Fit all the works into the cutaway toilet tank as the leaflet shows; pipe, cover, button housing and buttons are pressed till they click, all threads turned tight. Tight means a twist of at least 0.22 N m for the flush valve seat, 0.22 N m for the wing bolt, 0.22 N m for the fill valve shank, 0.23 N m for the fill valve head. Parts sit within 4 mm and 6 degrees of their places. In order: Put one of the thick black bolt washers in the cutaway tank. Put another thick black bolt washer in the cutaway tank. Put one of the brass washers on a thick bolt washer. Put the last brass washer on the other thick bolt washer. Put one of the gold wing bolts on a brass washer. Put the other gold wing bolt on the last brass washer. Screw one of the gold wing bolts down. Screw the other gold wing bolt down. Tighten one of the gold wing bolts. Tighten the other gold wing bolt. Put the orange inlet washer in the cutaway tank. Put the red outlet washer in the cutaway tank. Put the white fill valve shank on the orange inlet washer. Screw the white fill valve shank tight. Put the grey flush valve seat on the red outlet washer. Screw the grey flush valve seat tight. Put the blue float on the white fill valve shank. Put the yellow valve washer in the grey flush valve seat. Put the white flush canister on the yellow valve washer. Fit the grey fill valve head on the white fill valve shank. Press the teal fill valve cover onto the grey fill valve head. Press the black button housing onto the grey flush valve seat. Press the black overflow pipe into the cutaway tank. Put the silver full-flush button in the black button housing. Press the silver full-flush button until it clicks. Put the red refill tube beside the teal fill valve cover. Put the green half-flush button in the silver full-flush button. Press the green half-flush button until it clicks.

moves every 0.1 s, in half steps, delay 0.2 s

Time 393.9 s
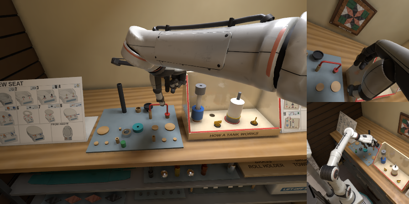C534 R504585387508599514538484591062t521525677i534608678m509608678r486557594l470555584e558522267

R431578512491468507500
R431580512491470507500
R431580512491472507500
R433580510493474507500
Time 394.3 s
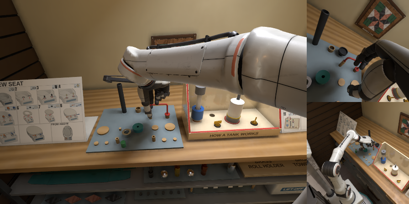C534 R488601389504600507517493598062t521525677i534608678m509608678r486557594l470555584e552522274

R439574509495476506500
R452564508494482504500
R468552507496488504500
R486528503
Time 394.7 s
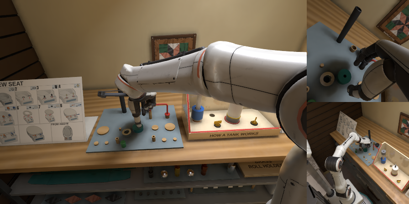C534 R475616390501600501500499600062t521525677i534608678m509608678r486557594l470555584e545524282

hold
R500502500
hold
hold
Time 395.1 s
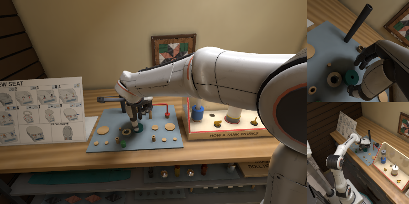C534 R473619391499600501498499600062t521525677i534608678m509608678r486557594l470555584e543524283

hold
R502504500
hold
R502504500
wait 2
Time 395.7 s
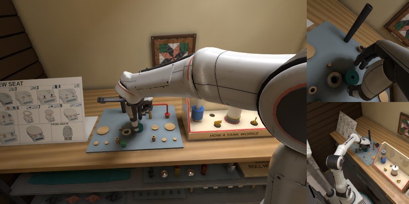C534 R473620391499600501498499600062t521525677i534608678m509608678r486557594l470555584e543524283

R502504498
R502518498
R500532500
R500534500
R500522498
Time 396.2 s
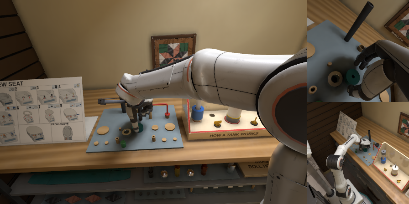C534 R473624391499600501498499600062t521525677i534608678m509608678r486557594l470555584e543524284

R500510498
hold
R502502500
Rt500504499i500498500m500497500
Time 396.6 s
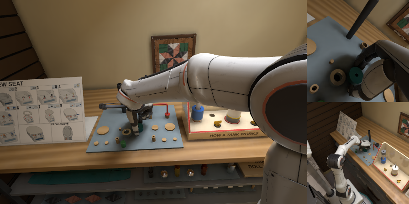C534 R473626391499600501498499600061t521525677i534608678m509608678r486557594l470555584e542524285

Rt500506499i500496500m500495500
Rt500505500i500496500m500495500
Rt500503500i500496500m500495500
Rt500503500i500496500m500495500
Rt500503500i500496500m500495500
Rt500499500i500496500m500501500
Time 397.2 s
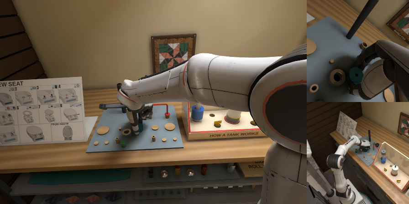C534 R473626391499600501498499600050t521531676i534603678m509602678r486557594l470555584e542524285

Ri500496500
Rt500501500i500501500m500499500
Rt501518497i499495499m500491498r500500498l500500498
Rt503534492i498487497m499483495r500500496l501500496
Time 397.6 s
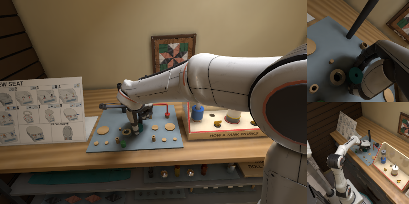C534 R473626391499600501498499600049t521529677i534599678m509602678r486557594l470555584e542524285

Rt504544485i497479494m499478491r500500496l501501496
Rt504542486r500500496l501501496
Rt504542485i497478494m499476491r500500496l501501496
Rt503542486r500501496
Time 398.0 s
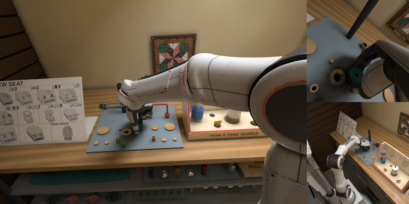C534 R473626391499600501498499600043t522534676i534599678m508600678r486557590l470556580e542524285

Rm500477492r500501496l500501497
Rr500501496l500501497
R502498500
R504484500r499501497l500501497
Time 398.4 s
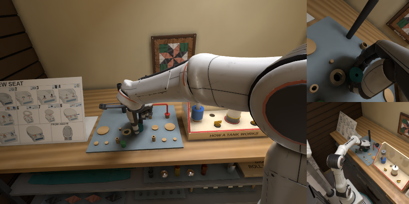C534 R473626391499600501498499600043t522534676i534598677m508599678r486558584l470557576e542524285

R508464499500502500500
R526444498500510500500r499502498l500501498
R546432498500518500500
R560422497500524498500
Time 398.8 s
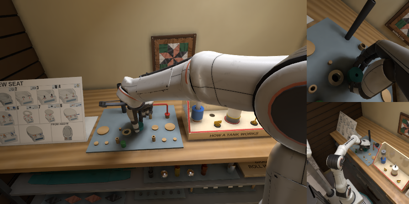C534 R474621391499600501499499600043t522534676i534598677m509599678r486558581l469559573e545524282

R568418496500528498500r500502499
R570418496500532498500
R572420496498536498500
R572420494498536498500
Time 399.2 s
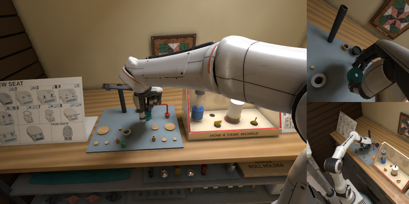C534 R487604390499600502518498598043t522534676i534598677m509599678r486561580l469559572e551522275

R574418494498536496500
R576418496498538496500
R578422498498536496500
R582424501500534496500
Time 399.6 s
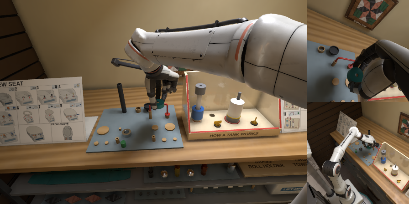C534 R503586389499600501544499590043t522534676i534598677m509599678r486561580l469559572e554522272

R583430505500532498500
R589442513498530498500
R596454520498526496500
R599478532498516496500
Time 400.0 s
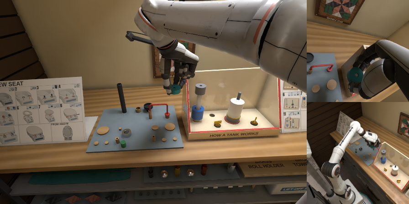C534 R520570389499600502565499576043t522534676i534598677m509599678r486561580l469559572e554522272

R597500538
R577520536500502498500
R550530526
R525524514
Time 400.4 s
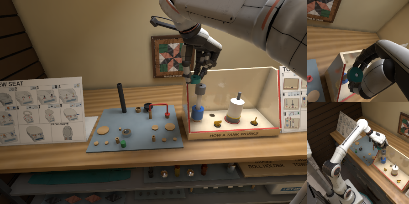C534 R541566396500600500572500569043t522534676i534598677m509599678r486561580l469559572e554522274

hold
hold
R500502500502500498500
Rt502542485
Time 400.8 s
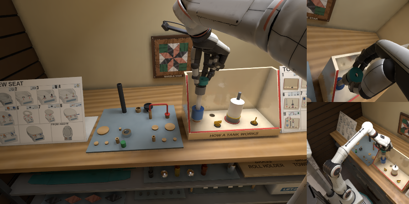C534 R545569398500600500572500569043t522534676i534598677m509599678r486561580l469559572e554522274

hold
R500506500
R500512500
R498514500
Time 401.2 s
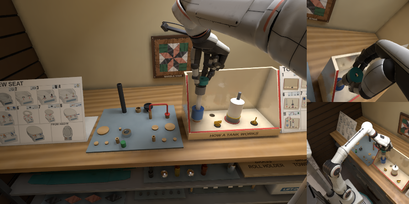C534 R546569398501600501572499569043t520534676i534598677m509600678r486561580l469559572e554522274

R500512502
R500510502
R500510500
R500510498
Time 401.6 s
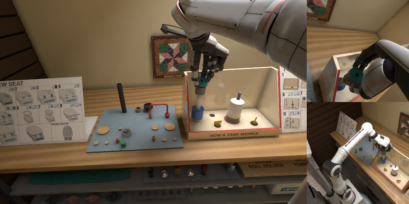C534 R545572399501600501572499569043t520534676i534598677m509600678r486561580l469559572e554522274

R502510498
R502510500
R502510500
R500512500
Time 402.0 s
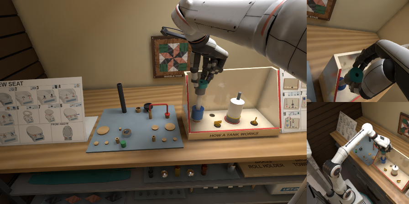C534 R545574399501600501572499569043t520534676i534598677m509600678r486561580l469559572e554522273

R500512500
R502512500
R502510498
Rt505543485
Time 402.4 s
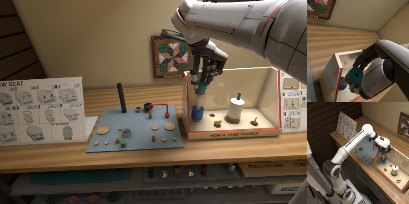C534 R545576399501600501572499569043t520534676i534598677m509600678r486561580l469559572e554522273

hold
hold
R500508500
R500514500
R500520500
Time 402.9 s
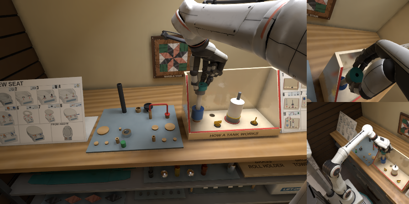C534 R545576399501600501572498569043t520534676i534598677m509600678r486561580l469559572e554522273

R502524500
R502526500
R502528500
R502530500
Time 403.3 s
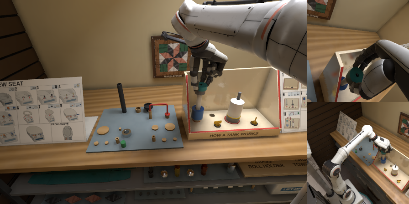C534 R545577399501600502572498569043t520534676i534598677m509599678r486561580l469559572e554522273

hold
hold
R500506500498500500500
R500508500
R502504498
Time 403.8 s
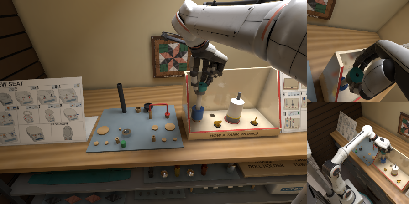C534 R545577399501600502572498569043t521533676i534597677m509599677r486561580l469559572e554522273

R502496498
hold
R502496500
hold
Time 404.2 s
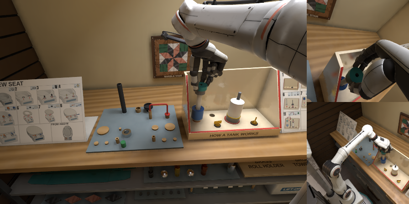C534 R545576399501600501572498569043t521533676i534598677m509599678r486561580l469559572e554522273

hold
R500502498
hold
hold
hold
R500502500500500500500
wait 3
Rt503531492i498486497m499484495
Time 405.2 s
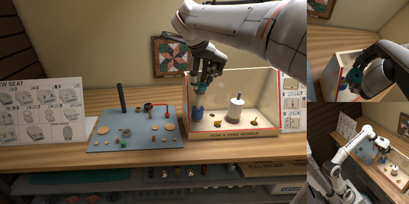C534 R545576399501600501572498569044t521533676i534598678m509599678r486561580l469559572e554522273

R502500498t501509498i499496499m500495499
R502498498t500499500i500501500m500501500r501500500l499500500
Rt500499500i500501500
Rt500499500i500501500m500502500
Rt500498500i500502500m500502500r499500500l501500500
Rt500494500i500506500m500506500r499499502l501500502
R500502500t500494500i500508500l502497506
R500502500498500500500t500497500i500505500m500503500r500497508l501498504
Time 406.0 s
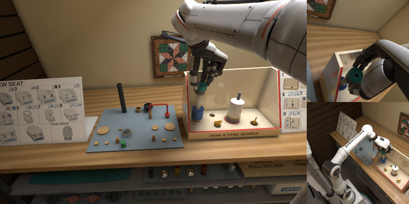C534 R545576399501600501572498569051t521530677i534601678m509603678r486561580l468559572e554522273

Ri500501500r500498505l501498507
hold
Rr500500503l501499505
R500498500t500501500l501499503
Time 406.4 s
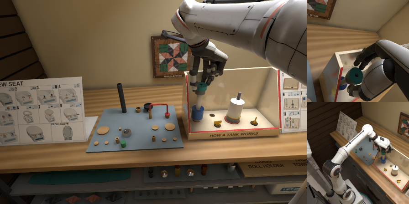C534 R545576399501600500572499569060t521525677i534607678m509607678r486558587l469556579e554522273

R500480500r500500503l501500503
R496462498t501500500i500501500m500501499r500500503
R481452494500496500500r500500503
R459452489500492500500t500499500m500501500r500500503
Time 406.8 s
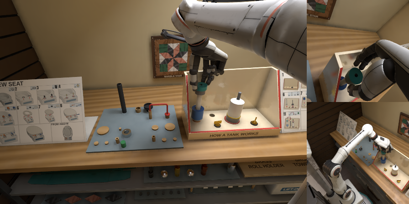C534 R545573399501600501572499569059t521526677i534607678m509607678r486558590l470555584e554522274

R435450487500488500500r500499502
R417454491500484502500
R406474502500480502500
R405500516500480502500
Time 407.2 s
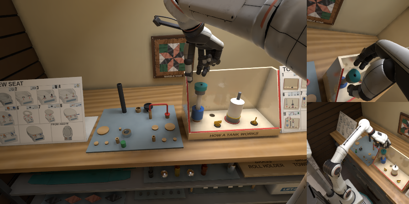C534 R534562397501600501567498574061t521525677i534608678m509608678r486557594l470556584e552522275

R410530532498480502500
R417548541498478502500
R428564546500476502500
R436570547502478504500
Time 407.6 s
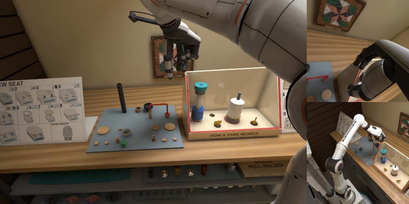C534 R514563401501600500555499583061t521525677i534608678m509608678r486557594l470556584e547524284

R442576547502480504500
R444580545502480504500
R445584543502480504500
R449586540502482504500
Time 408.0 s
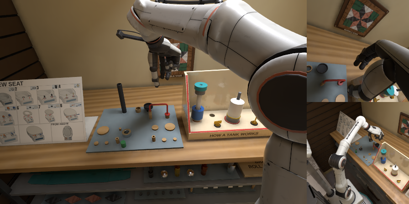C534 R500578411501600500541499591061t521525677i534608678m509608678r486557594l470556584e542526292

R455586544502486502500
R462588545502490502500
R468590545502494504500
R475588538
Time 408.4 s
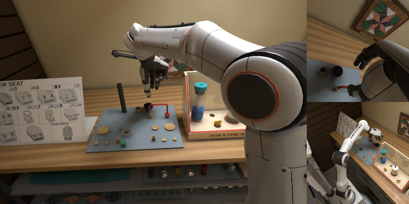C534 R489595421501600500530500596061t521525677i534608678m509608678r486557594l470556584e536529301

R484576527
R493556513
R500532504
hold
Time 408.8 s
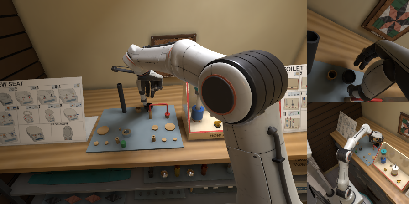C534 R484612428500600500528500596061t521525677i534608678m509608678r486557594l470556584e532533307

hold
hold
R502520500
R502536502500500498500
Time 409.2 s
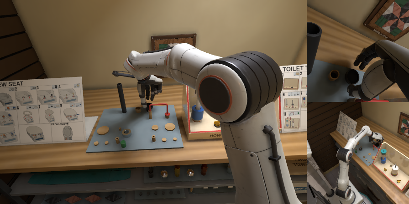C534 R484615428499600501528499596061t521525677i534608678m509608678r486557594l470556584e532533307

R500538502
R500526500
hold
R502504498
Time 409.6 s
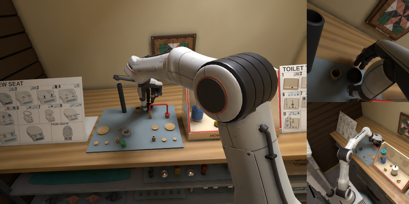C534 R484621429500600500528499596061t521525677i534608678m509608678r486557594l470556584e531534309

hold
Rt500503500i500498500m500497500
Rt500505500i500496500m500495500
Rt500505500i500496500m500495500
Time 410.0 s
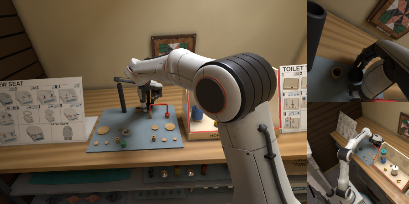C534 R484622429500600501528499596060t521526677i534607678m509607678r486557594l470556584e531534309

Rt500504500i500496500m500495500
Rt500504500i500496500m500495500
Rt500504500i500496500m500495500
Rt500504500i500496500m500499500
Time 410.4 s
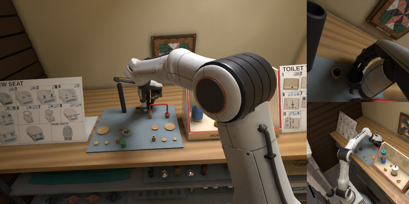C534 R484622429500600501528499596048t521531677i534602678m509601678r486557594l470556584e531534309

Rt500499500i500496501
Rt500501499i499500500m500498499
Rt501517496i499493498m500490497r500500498l500500498
Rt503535491i498486496m500483495r500500496l500500496
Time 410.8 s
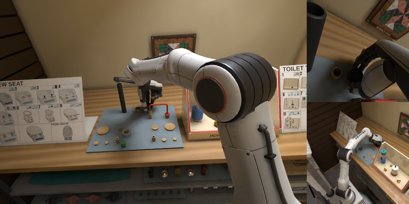C534 R484621429500600501528499596047t521531677i534599679m509600678r486557594l470556584e532534309

Rt504545485i498480494m499478492r500500496l501500496
Rr500500496l501501496
Ri497479494m499477491r500500496l501501496
Rr500500496
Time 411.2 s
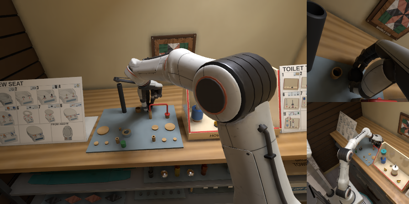C534 R484622429500600501528499596042t522535676i534598678m508598678r486557589l470556580e531534309

Rr500501496l500501497
Rt503543485r500501496l500501497
R502498500
R502482500r499501497l500501497
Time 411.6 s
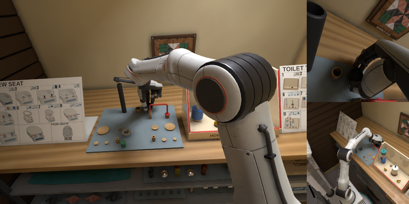C534 R484622429500600501528499596041t522535676i534598678m508598678r487558584l470558575e531534309

R504462498
R515438491
R531420483500502500500r500502499l500501499
R540408479500504500500
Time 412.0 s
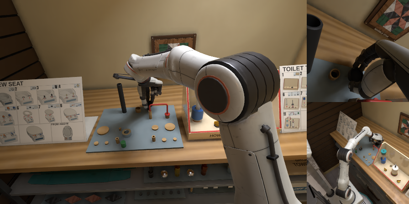C534 R485614428500600501528499596041t522535676i534598678m508598678r486558581l469559573e533533307

R546406478500504500500
R552408476500504500500r499502499
R554408473498504500500
R554410473498504498500
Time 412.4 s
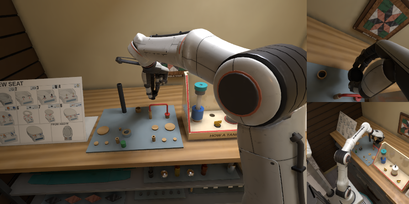C534 R495594423500600502531498595041t522535676i534598678m508598678r486560580l469560572e539528298

R556412473498504498500
R558414473498506498500
R562414473
R566418470500504498500
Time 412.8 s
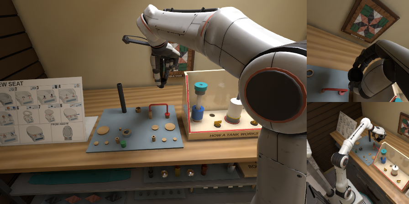C534 R507574418500600501534499594041t522535676i534598678m508598678r485561580l469560572e544525292

R570424470500506500500
R578434467498506500500
R588448467498506498500
R596472468498506498500
